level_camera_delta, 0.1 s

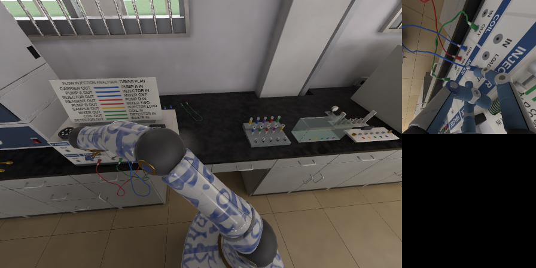R -370 556 410, -2 88 47, -5 -47 88, 29, tips 0 29 102, 16 9 147, -17 10 146. Base. Head -5 47. Camera 748, 0 73 68, 100 0 0

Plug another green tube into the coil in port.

R503486495t500500500i500500499m500500500 B500500500
